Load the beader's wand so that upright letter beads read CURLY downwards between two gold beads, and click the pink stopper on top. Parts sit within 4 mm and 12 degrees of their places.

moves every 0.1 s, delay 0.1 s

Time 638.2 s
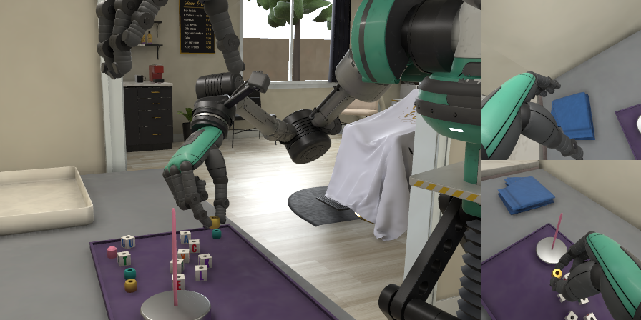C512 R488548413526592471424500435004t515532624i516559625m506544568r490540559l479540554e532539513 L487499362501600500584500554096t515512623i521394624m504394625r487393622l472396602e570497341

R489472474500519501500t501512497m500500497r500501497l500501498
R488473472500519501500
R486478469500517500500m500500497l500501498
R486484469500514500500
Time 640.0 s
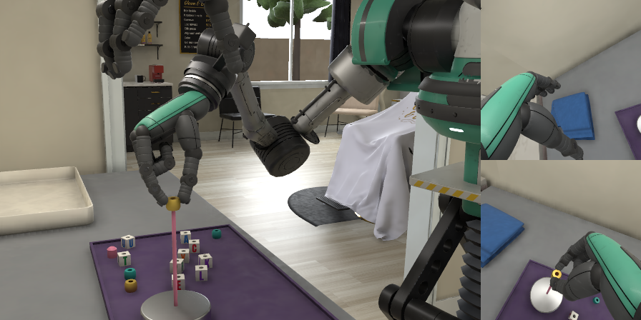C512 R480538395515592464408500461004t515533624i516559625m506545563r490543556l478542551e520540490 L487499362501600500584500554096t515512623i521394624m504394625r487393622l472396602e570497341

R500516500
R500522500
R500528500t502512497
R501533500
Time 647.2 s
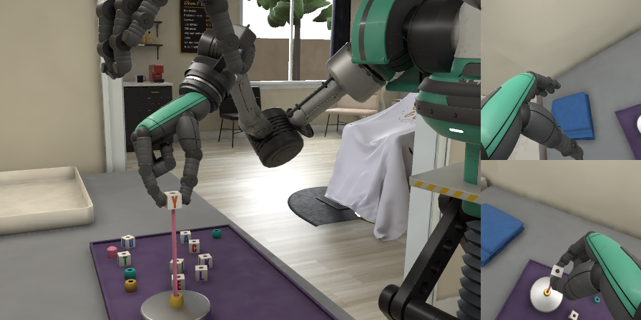C512 R480539395515592464408500461005t515533624i516561625m507545562r490543556l478542551e517537494 L487499362501600500584500554096t515512623i521394624m504394625r487393622l472396602e570497341

R500518500
R501525500
R501529500
R500532501
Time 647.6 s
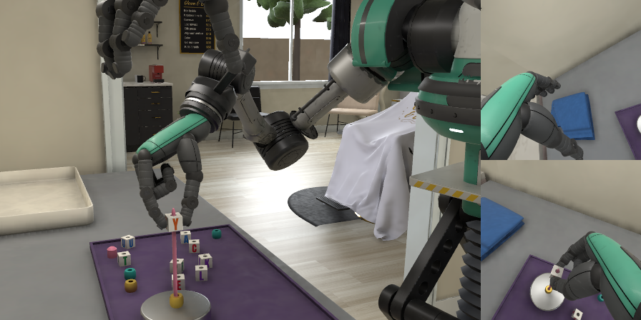C512 R480548395515592464408500461005t515533624i516561625m507545562r490543556l478542551e521539497 L487499362501600500584500554096t515512623i521394624m504394625r487393622l472396602e570497341

R500532501
R501531500
R501529500
R500521500
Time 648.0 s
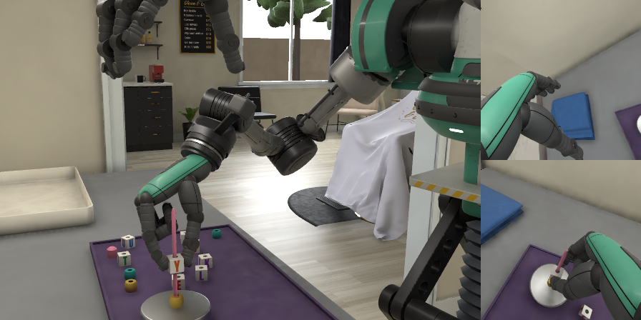C512 R480562395515592464408500461005t515533624i516561625m507545562r490543556l478542551e526542499 L487499362501600500584500554096t515512623i521394624m504394625r487393622l472396602e570497341

R500513500
R501506500
hold
hold
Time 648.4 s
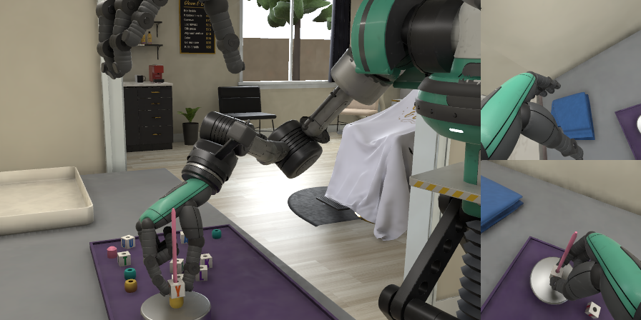C512 R480567395515592464408500462005t516533624i516561625m507545562r490543556l478542551e527543500 L487499362501600500584500554096t515512623i521394624m504394625r487393622l472396602e570497341

hold
hold
R500499500
hold
R500499500
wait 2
R500500500t500505498i501494498
Rt499500500i500499500
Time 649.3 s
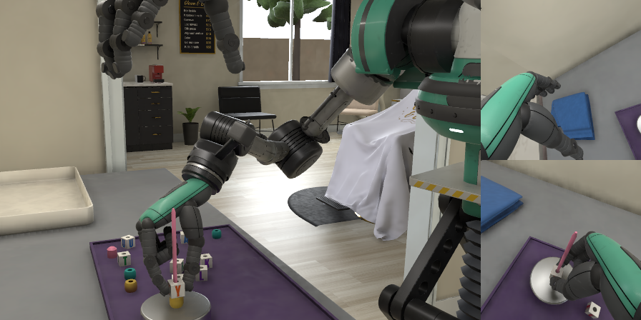C512 R480567395515592464408500462005t515533624i516561625m507545562r490543556l478542551e527543500 L487499362501600500584500554096t515512623i521394624m504394625r487393622l472396602e570497341

Rt500499500i500501500
Rt501499500i500502500
R500497500t501498500i500502500
R500493501t500497500i500503500
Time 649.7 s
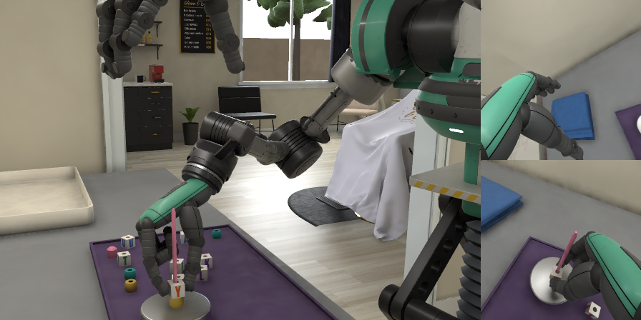C512 R480567395515592464408500462008t516531624i516563625m507545562r490543556l478542551e527543499 L487499362501600500584500554096t515512623i521394624m504394625r487393622l472396602e570497341

R498488508500501500500t500492500i500508500m500499504r500498504l500499503
R496487517500502500500t500490500i500509500m500498507r500499503
R500491528500506499500t500492500m499499508r500498507l501498506
R506496536500509499500m499499507r500499504l500499503
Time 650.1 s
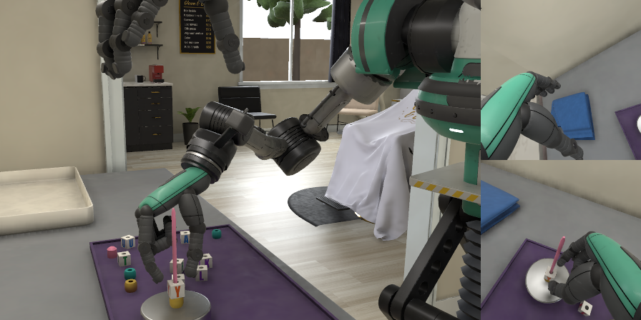C512 R479562402513592463406500466021t516522625i516573626m507543569r490542560l478540554e527541505 L487499361501600500584500554096t515512623i521394624m504394625r487393622l472396602e570497341

R512506540501512500500i499501500m500500505r500500504e519490537
R516514540501513500500m500500503r500500502l500500502e525490537
R515515537500511500500r500500502
R511513532500509500500r500500502
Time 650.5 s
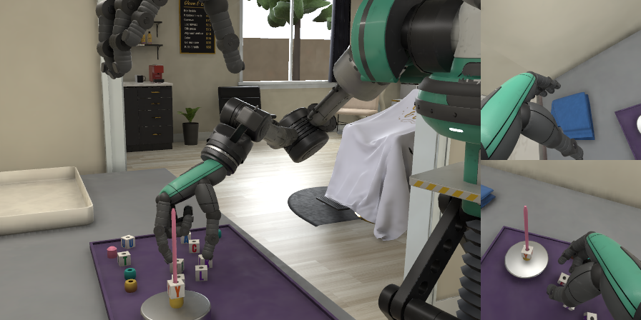C512 R484565417508592462402500481023t515520625i515574626m506543573r490541564l478540557e537537520 L487498362501600500584500554096t515512623i521394624m504394625r487393622l472396602e570497341

R507510523501506500500r500500502l500500502
R504507515m500500501r500499501
R502503508r500499501l501500501
hold
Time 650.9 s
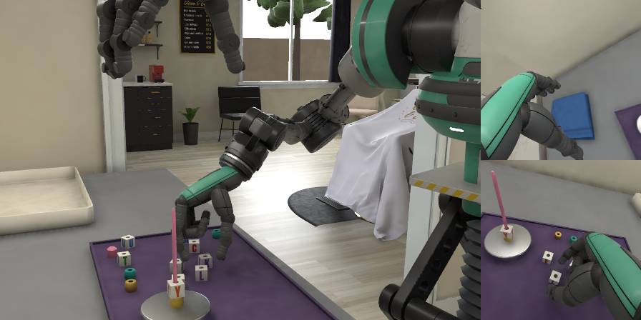C512 R486569426505592462401500488023t515520625i515574626m506543574r490541566l478539559e542534527 L487499362501600500584500554096t515512623i521394624m504394625r487393622l472396602e570497341

hold
hold
R498504497t499505500i500494500
R496508495499500500500
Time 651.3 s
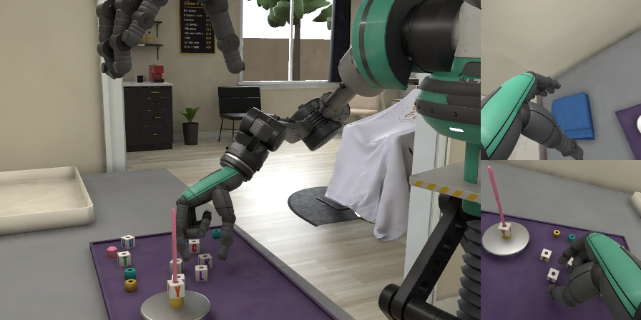C512 R486570426505592462401500488022t515521625i515573626m506543574r490540566l479540559e542534526 L487498362501600500584500554096t515512623i521394624m504394625r487393622l472396602e570497341

R496511496t500505500i500494500
R498512499t500505500i500494500
R500509500t500505500i500494500
R500506500t500505500i500494500
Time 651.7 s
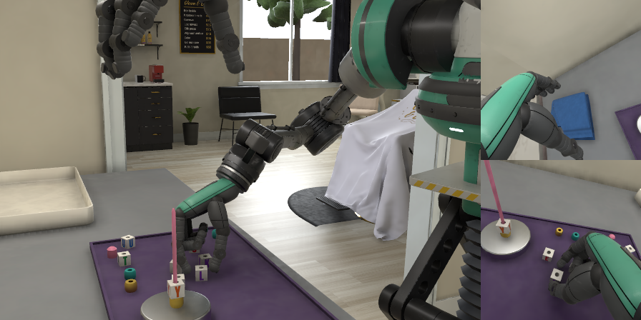C512 R485574425505592461401500488011t515528625i515565626m506543574r490540566l479540559e543536525 L487499362501600500584500554096t515512623i521394624m504394625r487393622l472396602e570497341

R500503500t500505500i501493500
Rt500505500i501493500
Rt500501500i500496500
R501499500t501505498i501494498m500500499r500500499
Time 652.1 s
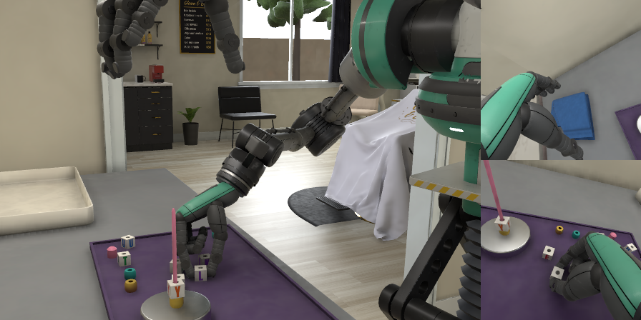C512 R485575425505592461401500488006t515530625i515560627m506543574r490540566l479540559e543536525 L487499362501600500584500554096t515512623i521394624m504394625r487393622l472396602e570497341

R501494500t501510497i502490496m500500497r500500497l500500498
R500486499t501513496i502488495
R499476496500499500500m500500497r500500497l501500497
R497468492500496500500t501513496m500500497r500500497e481492497
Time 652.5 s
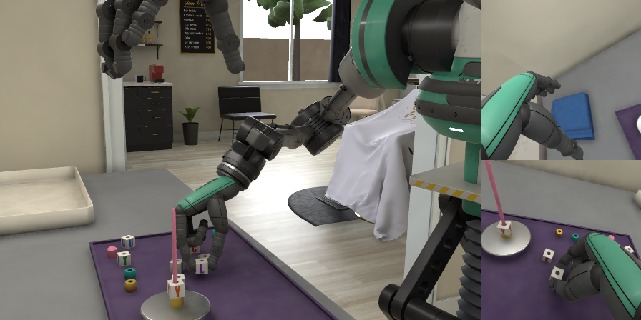C512 R485570424505592461401500487005t515531624i516559625m506543571r490540563l479540557e541536524 L487499362501600500584500554096t515512623i521394624m504394625r487393622l472396602e570497341

R496463484500493499500m500500497r500500497l501500498
R495461477500492499500m500500497r500500497l500500498
R494459472500491500500
R494460471500491500500t501512497i502488496m500500497r500500497l500500498
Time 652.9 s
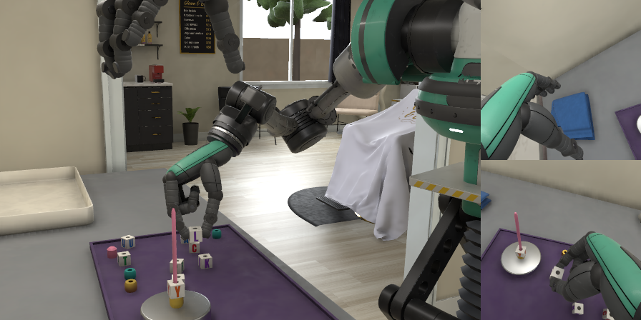C512 R483553415510592462403500476005t515532624i516559625m506544568r490540560l479540554e530534517 L487498362501600500584500554096t515512623i521394624m504394625r487393622l472396602e570497341

R494461471500491500500
R494464470500491500500m500500497r500501498l500501498
R493472469500493500500
R494481469500495500500m500501497r499501499l500501499
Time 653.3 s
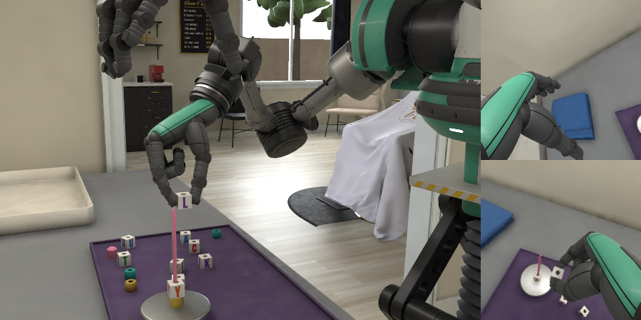C512 R481538402515592464407501464005t515531624i516559625m506544565r491541558l479540552e518534502 L487498362501600500584500554096t515512623i521394624m504394625r487393622l472396602e570497341

R496491476
R497497484r499501499l500501499
R499500492
hold
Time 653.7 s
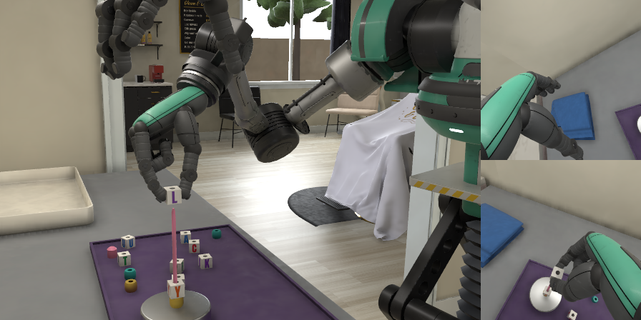C512 R479536394516592464408501462005t515531624i516559625m507545563r490541557l478542551e515534493 L487499361501600500584500554096t515512623i521394624m504394625r487393622l472396602e570497341

Rr500502499
hold
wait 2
R500502500
R500505500
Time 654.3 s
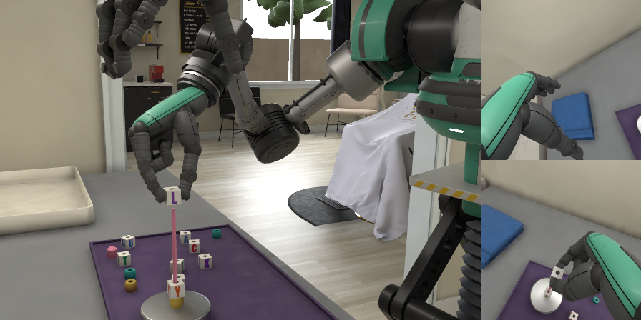C512 R479536394515592464407501462005t515531624i516559625m507545563r490543556l478542551e515534493 L487499362501600500584500554096t515512623i521394624m504394625r487393622l472396602e570497341

R500508500
R500511501
R500516501
R500521500
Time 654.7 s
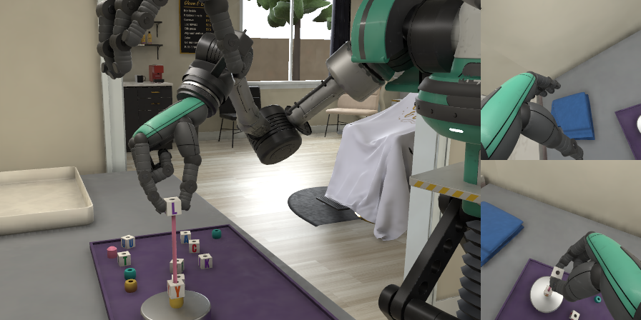C512 R479541394515592464407501462005t515531624i516559625m507545563r490543556l478542551e517536495 L487499362501600500584500554096t515512623i521394624m504394625r487393622l472396602e570497341

R500528500
R500533500
R501534500
R501532500
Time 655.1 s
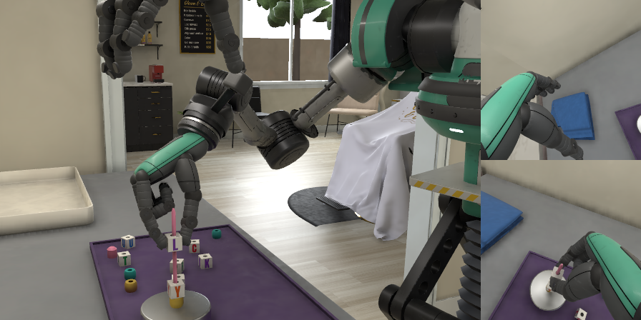C512 R479555394515592464407501462005t515531624i516559625m507545563r490543556l478542551e521539498 L487499362501600500584500554096t515512623i521394624m504394625r487393622l472396602e570497341

R501524500
R500515500
R500506500
R501502500500499500500
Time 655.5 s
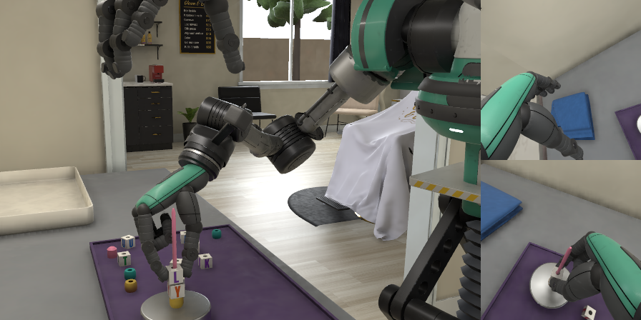C512 R479562394515592464407501462005t515531624i516559625m507545563r490543556l478542551e524541499 L487499362501600500584500554096t515512623i521394624m504394625r487393622l472396602e570497341

Rt502513496
hold
hold
Rt502511497i502490497
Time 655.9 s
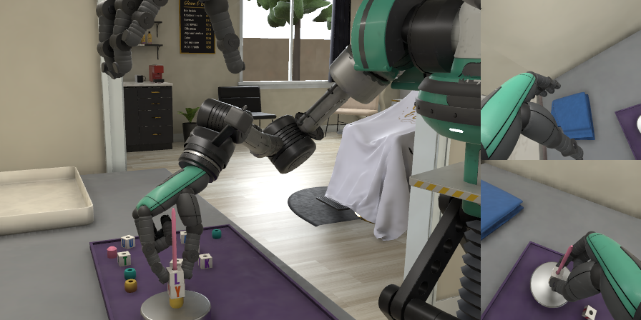C512 R479562394516592464408501461005t515532624i516559625m507545563r490543556l478542551e523541499 L487499362501600500584500554096t515512623i521394624m504394625r487393622l472396602e570497341

R500500500t501505499i501495499
Rt499500500i499500500
Rt499499500i499501500
R500497500t500498500i500501500
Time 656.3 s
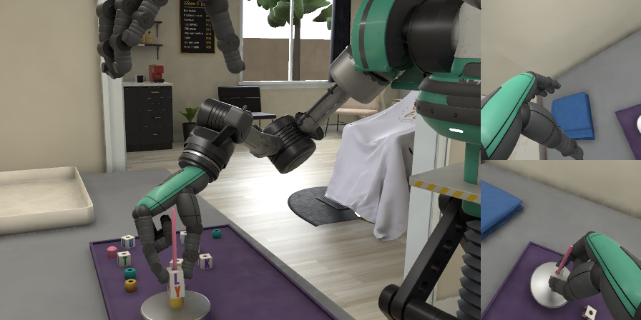C512 R479562394516592464408501461007t515530625i515561626m507545563r490543556l478542551e523541499 L487499362501600500584500554096t515512623i521394624m504394625r487393622l472396602e570497341

R499493502t500498500i500502500
R497488509499502500500t500496500i500504500
R494486518499504500500t500491500i499510500m500499505r500498504l501498502
R494492528500509500500t500491500i499511500m500499504r500499503l501497503
